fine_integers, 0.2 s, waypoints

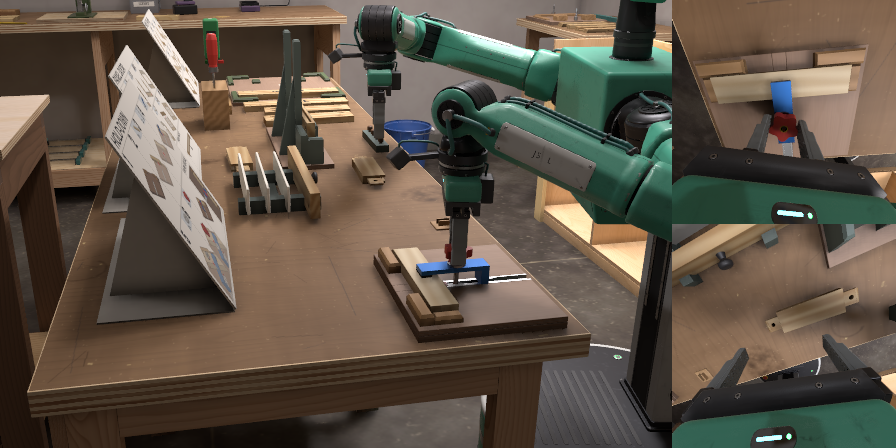R 534 -75 126, 0 0 -100, 0 -100 0, 110. L 432 463 71, 0 -1 -100, -5 -100 1, 39. Base. Camera 578 1480 503, 3 -93 -36, -100 -3 -1
53409,-7506,12624,-31388,-7,-18,11000,43163,46342,7150,31350,-862,-59,3852,0,0,0

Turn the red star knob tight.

53399,-7510,12630,-31391,-6,-13,11000,43182,46319,7124,30093,-8572,28,3262,-16,-15,0
